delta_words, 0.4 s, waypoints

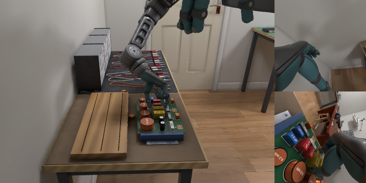R 76 448 761, 1 80 -59, 100 0 1, 30, tips 15 16 124, 15 78 125, 6 43 74, -10 41 66. L 118 54 339, 0 100 0, 90 0 43, 96, tips 15 12 123, 21 -106 124, 4 -106 125, -13 -107 122. Base. Camera 514, 0 45 89, 100 1 0

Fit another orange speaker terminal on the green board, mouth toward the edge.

R left 12 up 13 tipaway 5 cw 14 tipright 4 open 1t500501500i500500500m500500500r500500499 L right 0 B500500500
